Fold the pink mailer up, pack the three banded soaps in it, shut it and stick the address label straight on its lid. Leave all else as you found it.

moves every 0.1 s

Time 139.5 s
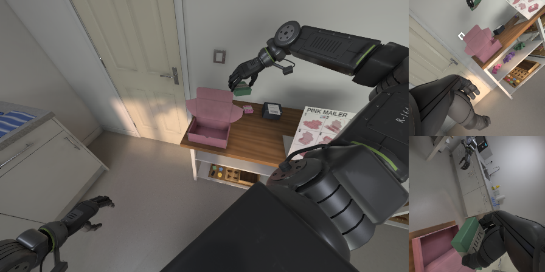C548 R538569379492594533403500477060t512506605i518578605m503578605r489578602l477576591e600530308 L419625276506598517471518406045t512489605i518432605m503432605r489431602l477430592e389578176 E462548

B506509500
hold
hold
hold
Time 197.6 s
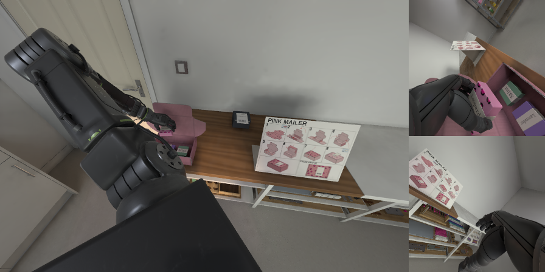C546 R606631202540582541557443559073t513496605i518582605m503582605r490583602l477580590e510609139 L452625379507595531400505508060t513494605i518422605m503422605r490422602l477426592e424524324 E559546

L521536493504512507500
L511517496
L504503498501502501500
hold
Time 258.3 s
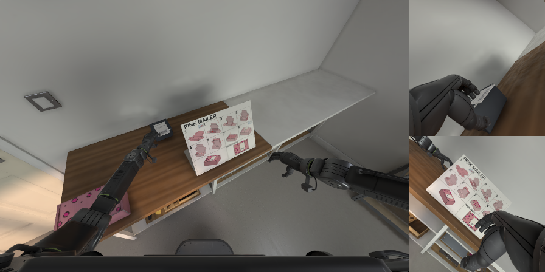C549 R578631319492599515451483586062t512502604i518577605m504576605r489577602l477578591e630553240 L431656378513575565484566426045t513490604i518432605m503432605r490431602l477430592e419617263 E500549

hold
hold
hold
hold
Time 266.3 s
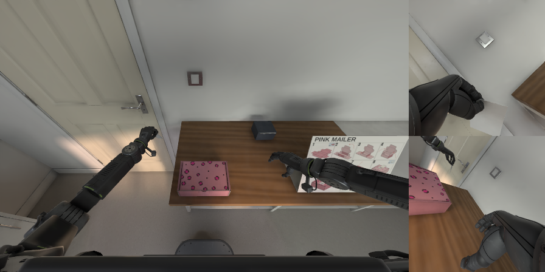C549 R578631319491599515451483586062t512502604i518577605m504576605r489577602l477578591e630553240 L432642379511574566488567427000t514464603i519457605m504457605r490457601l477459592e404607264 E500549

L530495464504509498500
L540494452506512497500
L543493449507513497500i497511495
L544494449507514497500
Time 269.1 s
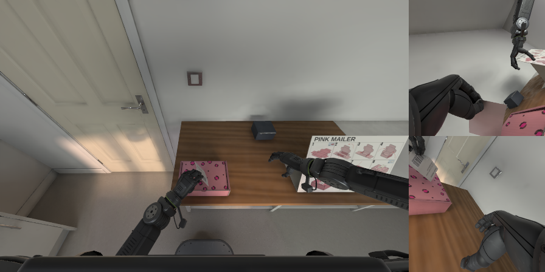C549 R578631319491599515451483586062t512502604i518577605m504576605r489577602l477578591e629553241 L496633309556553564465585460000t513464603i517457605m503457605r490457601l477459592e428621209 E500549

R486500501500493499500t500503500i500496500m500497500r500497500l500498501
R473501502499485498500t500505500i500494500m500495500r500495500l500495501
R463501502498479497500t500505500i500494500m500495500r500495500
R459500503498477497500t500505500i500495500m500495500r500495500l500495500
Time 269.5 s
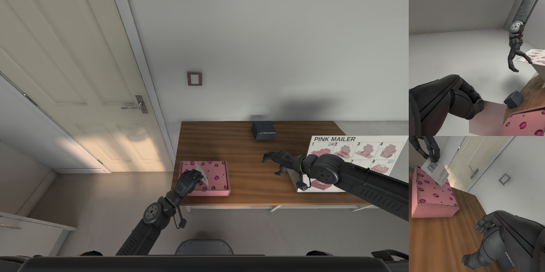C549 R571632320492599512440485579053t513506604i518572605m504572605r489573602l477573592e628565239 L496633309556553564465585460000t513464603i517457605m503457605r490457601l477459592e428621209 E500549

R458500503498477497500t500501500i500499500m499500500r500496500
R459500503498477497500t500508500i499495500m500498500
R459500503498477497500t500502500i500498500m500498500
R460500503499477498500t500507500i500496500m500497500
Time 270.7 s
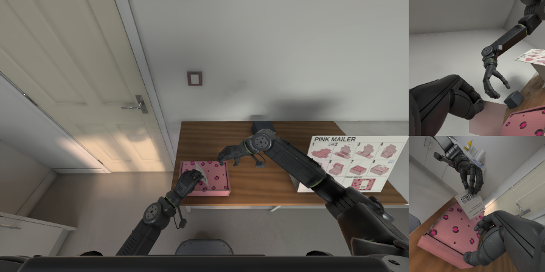C549 R525637327497600500401497511045t512511604i518568605m503568605r489569602l477571591e600600271 L497633309556553564465585460000t513464603i517457605m503457605r490457601l477459592e428621208 E500549

R467516517
R484508508501499500500
Lt501488495i496508496
hold
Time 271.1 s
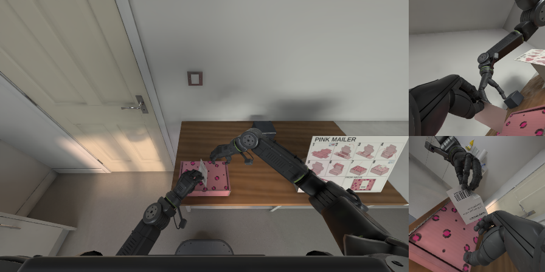C549 R519640330498600500400498510045t513511604i518568605m503568605r489569602l477571591e593602276 L497633309556553564465585460000t513463603i520458605m503456605r490457601l477459592e428621208 E500549

hold
Lt504490495i497510495
hold
R500500501 Lt505490496i499512494
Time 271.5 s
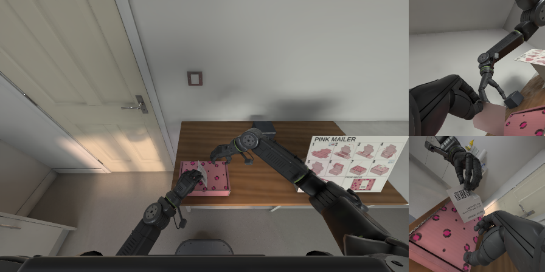C549 R519640331498600500401498510045t513511604i518568605m503568605r489569602l477571591e593602276 L497633309556553564465585460000t511464603i515457605m503457605r490457601l477459592e428621208 E500549

R500500501
hold
hold
hold
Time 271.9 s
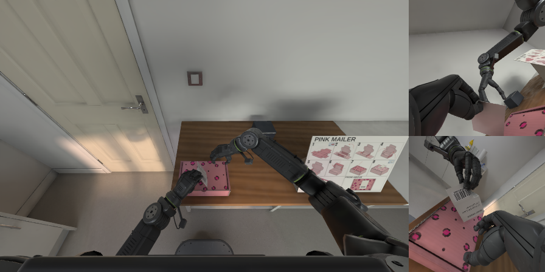C549 R519640331498600500401498510045t513511604i518568605m503568605r489569602l477571591e592602276 L497633309556553564465585460000t511465603i515458604m503457605r490457601l477459592e428621208 E500549

R498501499 L506506513500501500500
R497502499 L512514524
R497504499 L510526522t507488495
R497504500 L505533511t507490496i502509496m500501500
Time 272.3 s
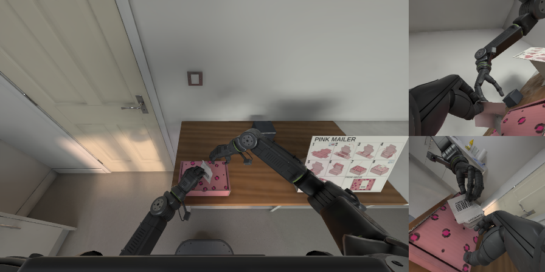C549 R519641331498600500401498510045t513511604i518568605m503568605r489569602l477571591e592603276 L500639316557553563464585461000t511466604i515459604m503458604r490457601l477459592e433624214 E500549

R497504499 L499529501t507486494i502509496
R496504498 L497521495t507485494
R495504498 L496515493t505488495i499507497
R495504499 L495513493t504491497i498505498r500499501
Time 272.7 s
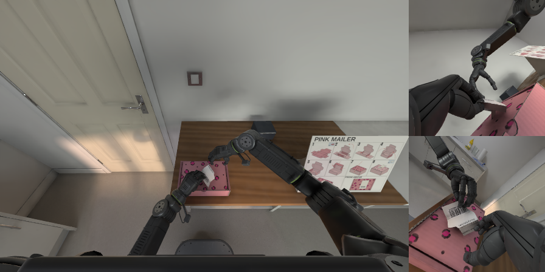C549 R517643331498600500401498510045t513511604i518568605m503568605r489569602l477571591e591603276 L499647315557553563464585461000t513465603i518459604m503457605r490457601l477459592e440625213 E500549

R496504499 L495512494t504492497
R497504499 L495512494i500507497m500500499
R497504499 L496512493i500507497r500501500
R496504499 L496511493
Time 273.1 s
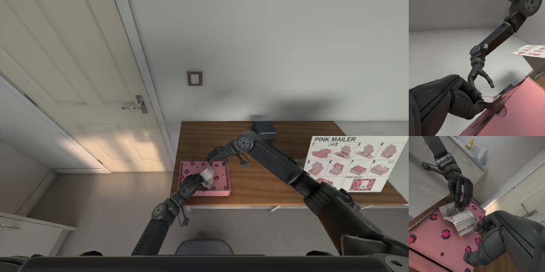C549 R516644331498600500401498510045t513511604i518568605m503568605r489569602l477571591e590604276 L497651313556553563464585461000t513465603i518458604m503457604r490456602l477459592e442624211 E500549

L497507494
hold
hold
L500500499
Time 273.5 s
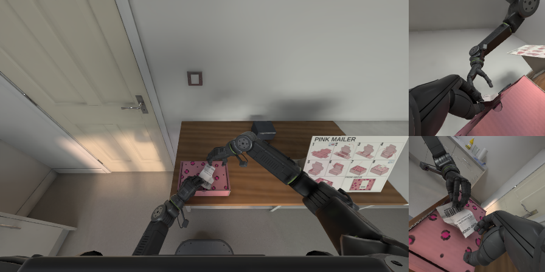C549 R516645331498600500401498510045t513511604i518568605m503568605r489569602l477571591e589604276 L497652312556553563464585461000t514466604i518458604m503456604r490457602l477459592e443624210 E500549

hold
hold
hold
L500500500
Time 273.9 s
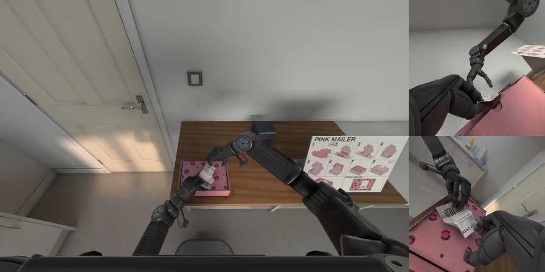C549 R516645331498600500401498510045t513511604i518568605m503568605r489569602l477571591e589604276 L497652312556553563464585461000t514466604i518458604m503456604r490457602l477459592e443624210 E500549

R500499498 L501500500
hold
hold
hold
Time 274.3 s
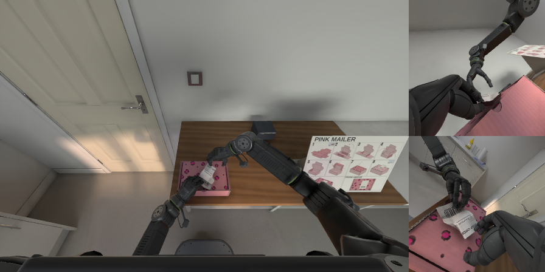C549 R516645331498600500401498510045t513511604i518568605m503568605r489569602l477571591e589604276 L497653312556553563464585461000t514466604i518458604m503456604r490457602l477459592e443624210 E500549

R504497499 L500492500e493500501
R508495499 L500485500e489499500
R511493499 L499480499t503491497m500503499r500501500e486498499
R512492499 L499479498e487498498
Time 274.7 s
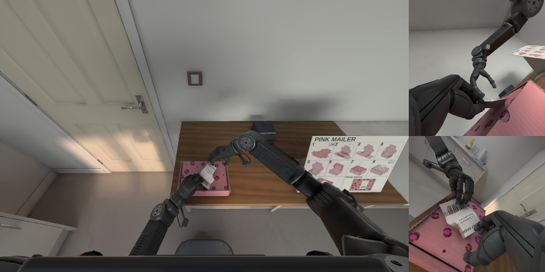C549 R519643331497600500401497510045t513511604i518568605m503568605r489569602l477571591e591604276 L497648312556553563464585460000t513466604i518458604m503458604r490457602l477459592e440624210 E500549

R512492499 L499478498t502496499i499504499m500500501e487498499
R512493499 L500478499t502494498i499505498e486498501
R512493499 L500478500t503491497i499506498e486498502
R511493499 L500480499t502495498i499504498m500501499e486499503
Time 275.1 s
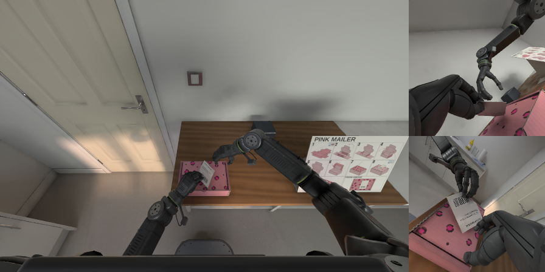C549 R523641331497600500401497510045t513511604i518568605m503568605r489569602l477571591e594602275 L497640312556553563464585460000t513466604i518458605m503457605r490458602l477459592e435623210 E500549

R507495499 L500486499e490499502
Lt503494498e495500502
Lt504492497i500505498
R500499499 Lt504490496i500506497r500501500
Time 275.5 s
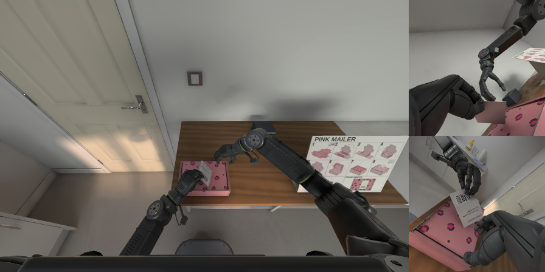C549 R524640331498600500401498510045t513511604i518568605m503568605r489569602l477571591e595601274 L497638312556553563464585461000t513466604i518458605m503458604r490458602l477459592e432623210 E500549

hold
Li499507497l500501500
Le489499506
Le479498511
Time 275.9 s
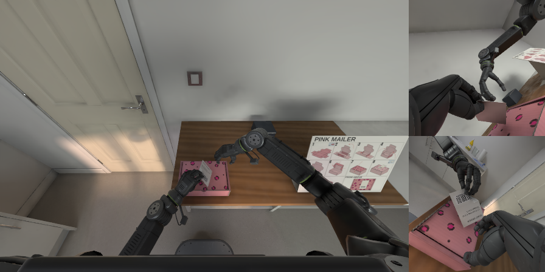C549 R524640331498600500401498510045t513511604i518568605m503568605r489569602l477571591e595601274 L497637312556553563464585461000t513465603i518458605m503458604r490459602l477460592e431623211 E500549

Le475497514
Le477497513
Le481497513
Lt504490497m500500501r500501500e485498510
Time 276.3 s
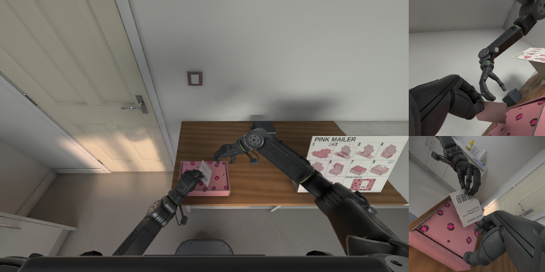C549 R525640331498600500401498510045t513511604i518568605m503568605r489569602l477571591e596601274 L497638312556553563464585461000t513465603i518458605m503458604r490459602l477460592e424622215 E500549

R497501499 L500504495500496500500
R495502499 L500509492500492500500
R493503498 L501512489500489499500t504490496i498509497
R492504498 L501514488500488500500
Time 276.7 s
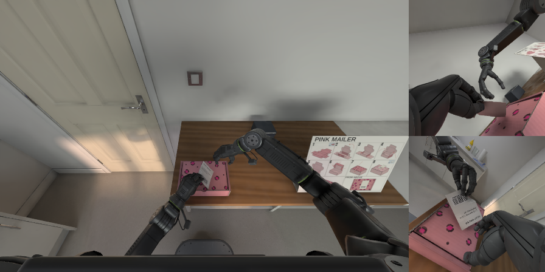C549 R523641331498600500401498510045t513511604i518568605m503568605r489569602l477571591e595602275 L497641310551553568469585457000t513465604i518458605m503457605r490460602l477460592e429622210 E500549

R492504499 L501514488500487500500t504489495i499510496m501502499r500501500
R491504499 L501515489500487500500t504488495
R491504499 L501516493500488500500t504487495
R491504499 L501516497500489500500
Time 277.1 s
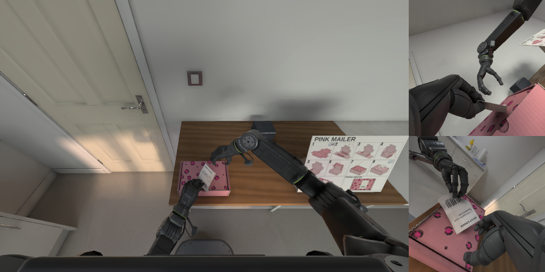C549 R520643331498600500401498510045t513511604i518568605m503568605r489569602l477571591e592603275 L497646307540553575476585453000t514465604i520459605m504457605r490460602l477460592e445620200 E500549

R492504499 L501516502500490501500t504489496m500501500
R491504499 L502515505500491501500
R491504499 L502512509500492500500e522501507
R491504499 L502509511500493500500e514503510
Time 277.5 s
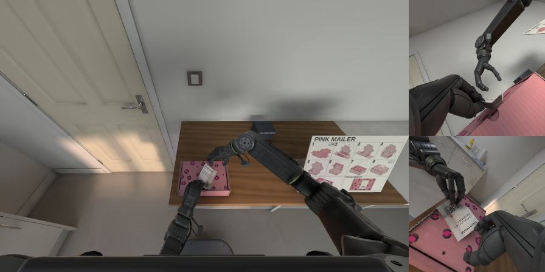C549 R517644331498600500401498510045t513511604i518568605m503568605r489569602l477571591e590604276 L497651309532553579480585451000t514465604i520459605m504457606r490460602l477460592e457619199 E500549

L500506509t504488495i497510496r500501500e507503509
Lt504486494i497511495m500502499
Lt505485494r500501499
L500500500t504484493i495512494m500503499r500501499
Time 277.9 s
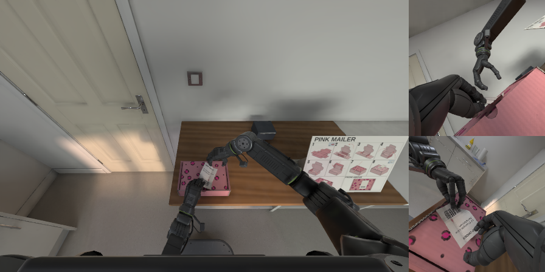C549 R516645331498600500401498510045t513511604i518568605m503568605r489569602l477571591e589604276 L497653311529553580482585451000t515464604i522459605m504457606r490462601l477460592e459620201 E500549

Lt504484493i494512494
Li495514493m500503498
R502498499 L499496500i498514494
R505496500 L499491500e495500498
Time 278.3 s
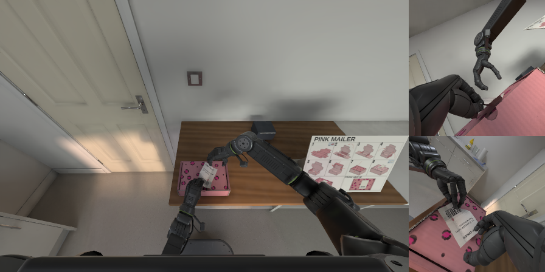C549 R516645331498600500401498510045t513511604i518568605m503568605r489569602l477571591e589604276 L497652312529553580482585450000t512464603i517458605m503456606r490462601l477460592e458620201 E500549

R508494499 L499487499e493500497
R509494499 L499486498e493499496
R509494498 L499483498
R509494499 L499479499t508485493i500512495
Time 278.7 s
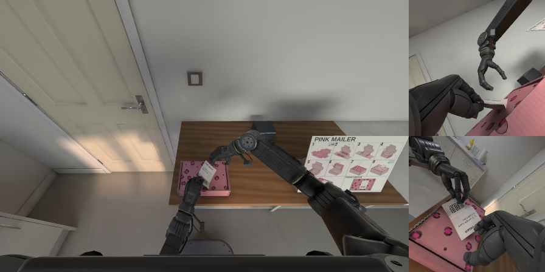C549 R519643331497600500401497510045t513511604i518568605m503568605r489569602l477571591e592603275 L497646312529553580481585450000t512464603i516458605m503457605r490462601l477460592e456620200 E500549

R509494499 L500474499
R509494499 L500470499
R509494499 L499467499
R509494499 L499467499i502511495m500502499
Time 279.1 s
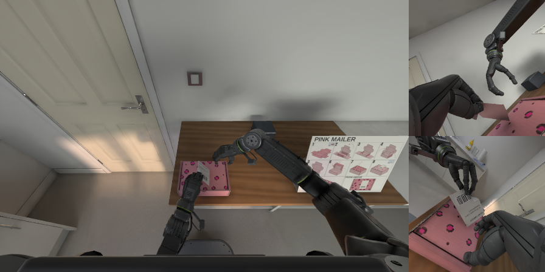C549 R523641331497600500401497510045t513511604i518568605m503568605r489569602l477571591e594602275 L497636312529553580481585450000t511465604i515459605m503457605r490462601l477460592e454619198 E500549

R506495499 L499476499
L499487499
R500499499 Lt510482492i502509496m500501500
hold
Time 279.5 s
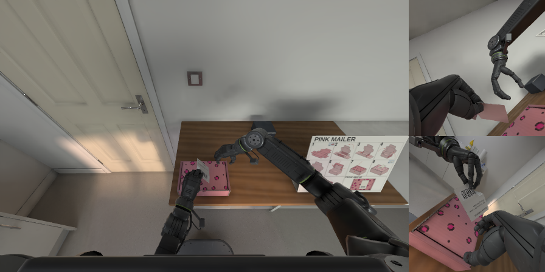C549 R524640331498600500401498510045t513511604i518568605m503568605r489569602l477571591e595601274 L497631312529553580481585450000t512465603i516459605m503457605r490462601l477460592e453618197 E500549

Lt509485494
Lt507490496i500510496m500501500r500499500
L501499499
L506499500500503500500
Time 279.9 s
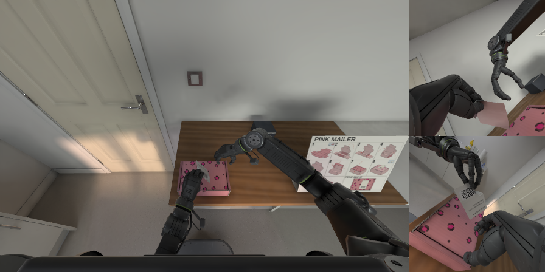C549 R524640331498600500401498510045t513511604i518568605m503568605r489569602l477571591e595601274 L498631312529553580481585450000t513464603i517458606m503457606r490461601l477460592e453618197 E500549

L512498502500507500500
L515498505500509500500e485510518
L513497507500508500500e490509518
L508496508e496507515
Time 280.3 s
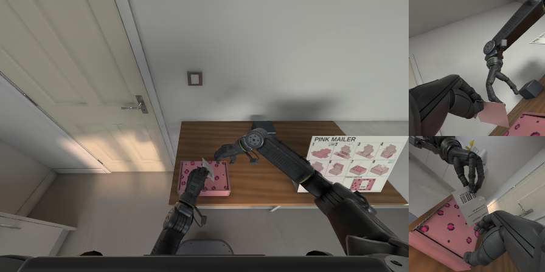C549 R524640331498600500401498510045t513511604i518568605m503568605r489569602l477571591e595601274 L503631314536553577477585452000t513464603i517458606m503457606r490461601l477460592e450621202 E500549

L502493508500501500500e500505510
L497491508500499500500e503503507
L494490508499497500500
L493489508500496500500e464507524
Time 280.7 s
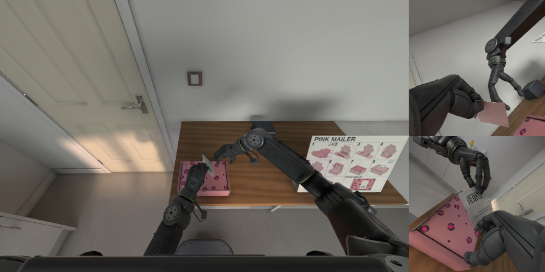C549 R524640331497600500401497510045t513511604i518568605m503568605r489569602l477571591e595601274 L503628317535554577477584452000t513464603i517458606m503457606r490461601l477460592e448623206 E500549

L492488507501496499500e445507537
L490487506501496499500t507489496i499512495e441504544
L489487505500496499500t507487494i499513494m501502499e446500545
L489488504500496500500t507485494e458497538
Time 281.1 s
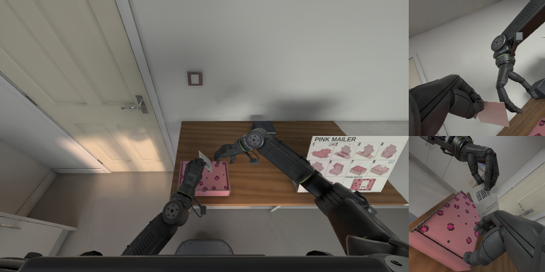C549 R524640331498600500401498510045t513511604i518568605m503568605r489569602l477571591e596601274 L500624319532553579480585451000t513464603i517458605m503457606r490461601l477460592e429624219 E500549

L492490503500497501500e473496527
Li499513494e487497515
L499497499500499500500
L499499499
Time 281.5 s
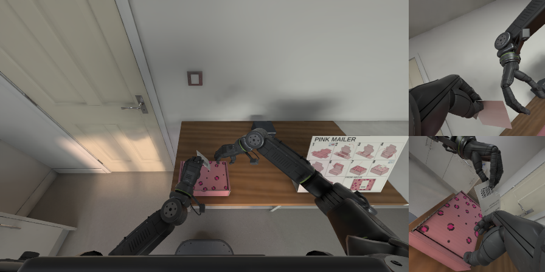C549 R524640331498600500401498510045t513511604i518568605m503568605r489569602l477571591e595601274 L498621320529553580481585450000t512464603i516457605m504457606r490461601l477460592e422623226 E500549

hold
hold
R497500499 L500508496501495494500
R495502499 L501517493502491489500
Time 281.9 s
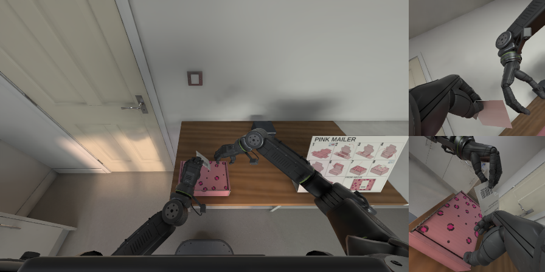C549 R524640331498600500401498510045t513511604i518568605m503568605r489569602l477571591e595601274 L498623320528552581486586450000t512464603i515457605m504457606r490461601l477460592e424624224 E500549

R494503499 L502522490503488485500
R495503499 L502523490503487484500
R494503499 L502523490503487483500
R493503499 L502523491503487483500
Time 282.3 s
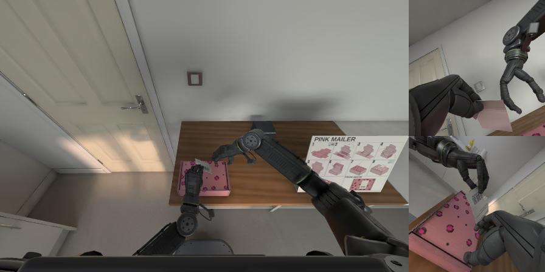C549 R522641331498600500401498510045t513511604i518568605m503568605r489569602l477571591e594602275 L498630317525545586508587452000t512464604i515457605m504457606r490461601l477460592e431625221 E500549

R493503499 L502524491503488485500
R493502499 L501524492503490487500t509485493
R494502499 L501523493502494492500
R494503499 L500520495
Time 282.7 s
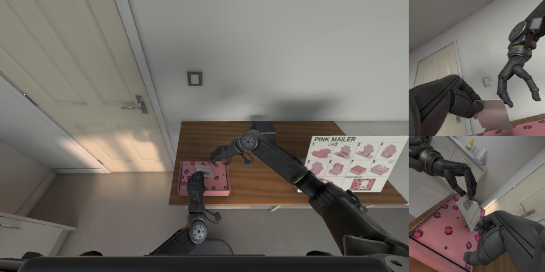C549 R520643331497600500401497510045t513511604i518568605m503568605r489569602l477571591e592603275 L498640315521537591529586458000t512464603i515457605m504457606r490461601l477460592e437626221 E500549

R493503499 L500519496
R493503499 L499518496
R493503498 L498518496
R493503498 L498518495
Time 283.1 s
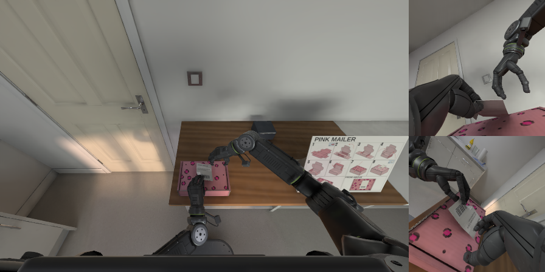C549 R518644331498600500401498510045t513511604i518568605m503568605r489569602l477571591e591604276 L498645314521537591529586458000t512464603i515457605m504457606r490461601l477460592e438627222 E500549

R493503498 L498518494
R494502499 L499517494
R496501499 L499511495
L499506497
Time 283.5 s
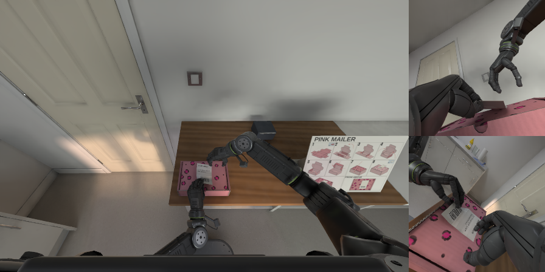C549 R516645331498600500401498510045t513511604i518568605m503568605r489569602l477571591e589604276 L498651312520537591529586458000t513464603i515457605m504456606r490461601l477460592e438627223 E500549

hold
Lt508487494i501513494
Lt508485494i501514494
R495500500
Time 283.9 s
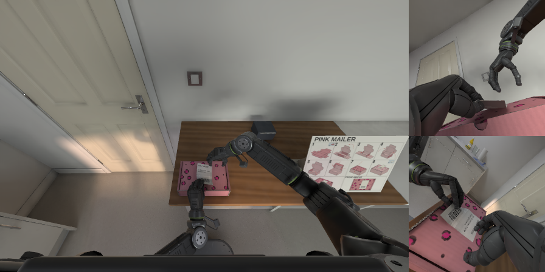C549 R516645331498600500401498510045t513511604i518568605m503568605r489569602l477571591e589605276 L498652312520537590529586458000t514464603i519458606m504456606r490461601l477460592e439627223 E500549

R479504501 Lt505491496i498509496
R462509502 Li498510496r500499500
R458513501
R466515501 Lm500502499
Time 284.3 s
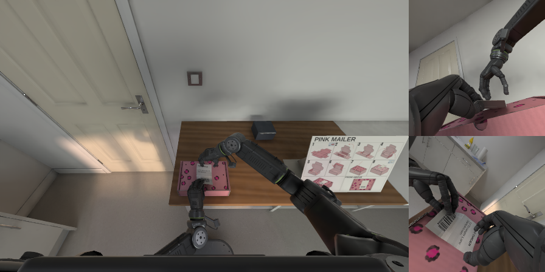C549 R504649332498600500401498510045t513511604i518568605m503568605r489569602l477571591e581607279 L498652312520538590529586458000t514465603i517458606m504456606r490460601l477460592e439627223 E500549

R480514500
R491513499 L500500499
R497512499
R500511499
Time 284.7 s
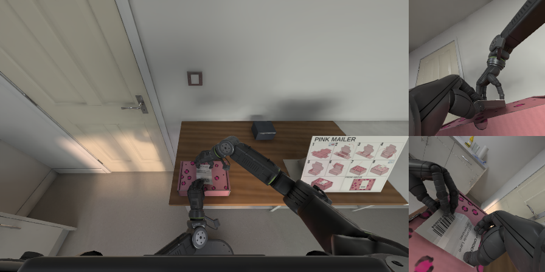C549 R501653332498600500401498510045t513511604i518568605m503568605r489569602l477571591e577609280 L498652312520538590529586458000t514465603i517458605m503456606r490460601l477460592e439627223 E500549

R500507499
hold
hold
Lt504492497i500507497
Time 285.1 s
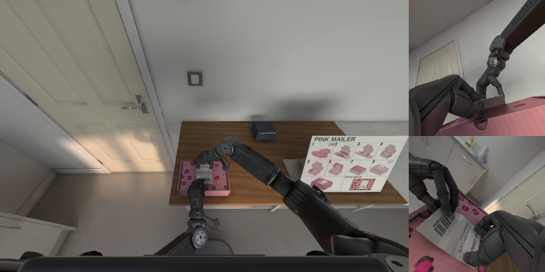C549 R500654332498600500401498510045t512510604i518568605m504568605r489569602l477571591e576609280 L498652312521537590529586458000t514465603i517458606m503456606r490459601l477460592e439627224 E500549

L500499500t501497499i500503499m500501500
L500498499t500501500i500499500m500499500r500499500l500499500
Rm499500501 L500498499t500502500m500498500r500498500l500498500
L500498499t500502500i500498500m500498500r500497500l500497500
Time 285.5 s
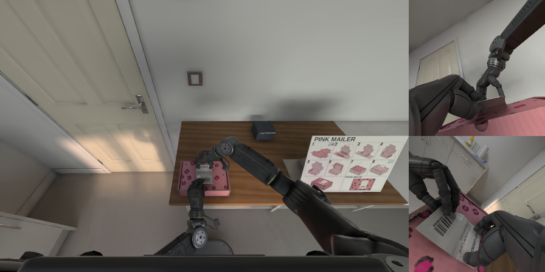C549 R501654332498600500400498510045t512510604i518568605m504568605r489569602l477571591e576609280 L498651312520537590529586458000t513466604i518456606m503455606r490459601l477459592e439627224 E500549

L500498500t501502500i500497500m500497500r500497500l500497500
Lt501506500i499493500m500493500r500493500l500493500
L500498498t500514500i499488500m500489499r500489501l499486500
Rm500501501 L497499492t500516500i500490500r500489501l499489500
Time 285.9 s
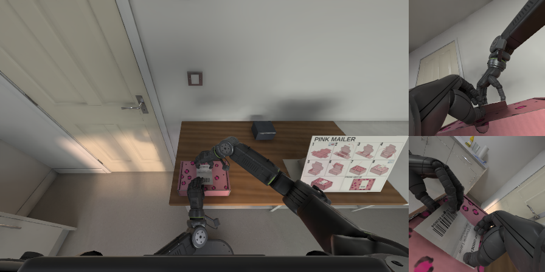C549 R500654332498600500400498510045t512510604i518568605m503567605r489569602l477571591e577609280 L498651312520537590529586458012t512473604i517449606m503448606r490451601l477451592e439627223 E500549

L495499484t501513500m500495500r500492501l500493500e491498492
L493499478t501508500m500499500l500495500e488496489
L491499476t500504500
L490499479l500498500
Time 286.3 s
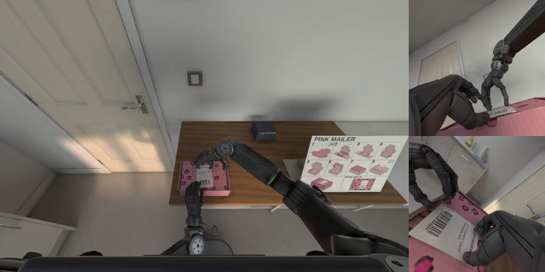C549 R500654332498600501401498510045t513511604i518568605m503568606r489569602l477571591e576609280 L495651305521538590529586458029t515484604i518443606m503443605r490443602l477442592e435626220 E500549

L489499481499502502500t498501501
L483495485496505505500t497499501
Rt498500501 L478490490493509509500t499494501
L475487496491512511500t500493500
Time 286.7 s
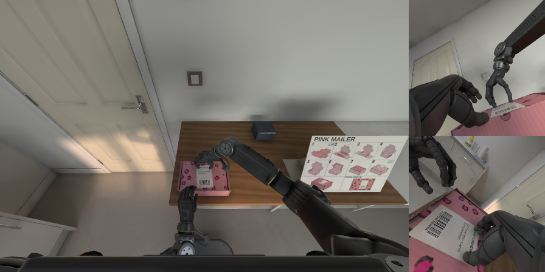C549 R500654332498600500401498510045t513511604i518568605m503568606r489569602l477571591e576609280 L490649301523543587522585452028t513484605i518443606m503443605r490443602l477442592e426622215 E500549

L475486500491514512500
L476486502491514512500
Rm500500499 L477485503491514513500
L478485504491514513500e459476502
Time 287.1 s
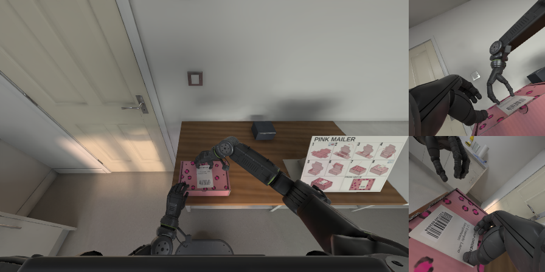C549 R501654332498600500401498510045t513510605i518568605m503568605r489569602l477571591e577609280 L481644301530559575497579439023t513479605i518443606m503443605r490443602l477442592e411615213 E500549

Rt498500499 L478485503490514513500e460475505
L478485504491514513500
L478484503491514512500
L479484503491514512500
